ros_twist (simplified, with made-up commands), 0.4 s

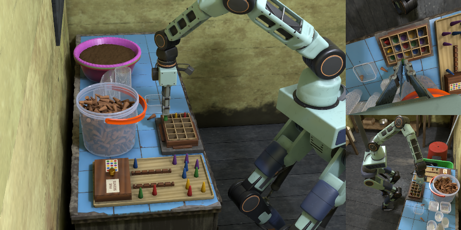R 391 -361 110, 0 1 -100, 37 93 1, 6. Base. Camera 1174 1014 1109, -43 -72 -54, -87 49 3

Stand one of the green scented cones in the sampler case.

twist: {linear: {x: -0.061, y: -0.076, z: -0.008}, angular: {x: 0.00, y: 0.00, z: 0.00}}
gripper: {position: 0.004}
cmd_vel: {linear: {x: 0.000, y: 0.000}, angular: {z: 0.000}}
